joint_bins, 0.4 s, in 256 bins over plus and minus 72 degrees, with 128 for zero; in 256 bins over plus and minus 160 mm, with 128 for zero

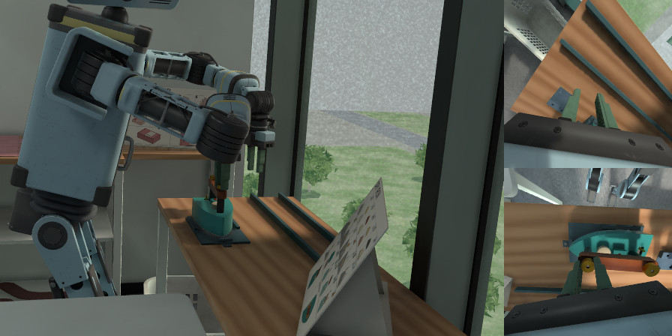R joints 81 31 -82 122 72 -97 65, 338 -90 951, 1 0 -100, -41 91 -1, 22. L joints 99 41 -101 99 85 -77 -84, 471 209 933, 0 0 -100, 60 -80 0, 28. Torso joints 497. Base. Camera 160 -1873 1394, 14 97 -21, 99 -13 6

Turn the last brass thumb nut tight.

120 127 136 128 124 121 210 42 128 128 128 128 128 128 128 66 128 128 128 128
